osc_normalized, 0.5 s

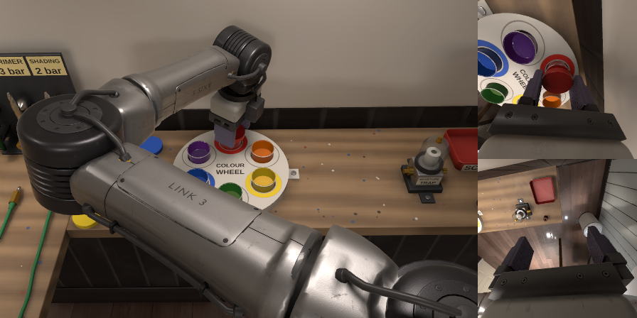R 459 -139 309, 0 0 -100, 0 -100 0, 94. L 527 374 56, 6 10 -99, 85 -53 0, 48. Base. Camera -66 379 637, 66 -2 -75, -4 -100 -1

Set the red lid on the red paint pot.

[0.000, 0.000, 0.000, 0.000, 0.000, 0.000, -1.00, 0.015, 0.020, -0.072, 0.000, 0.000, 0.000, -0.35, 0.000, 0.000, 0.000]
